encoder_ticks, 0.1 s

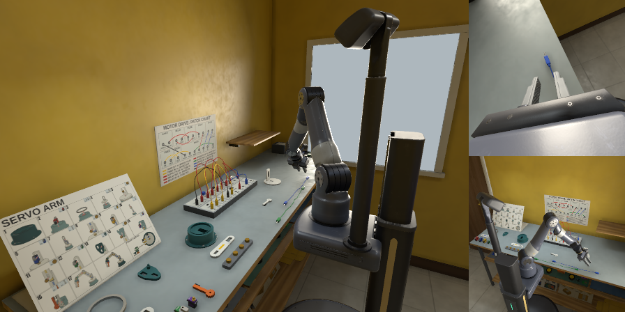R joints 50 41 98 -74 31 -69, 310 -463 82, -9 -66 -74, -99 13 0, 30. Torso joints 525. Base. Camera -106 1036 606, 49 -83 -27, -87 -50 -3
2612,2518,3163,1207,2401,1260,30,525,0,0,2048

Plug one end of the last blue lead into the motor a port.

2643,2564,3172,945,2384,1461,30,525,0,0,2048
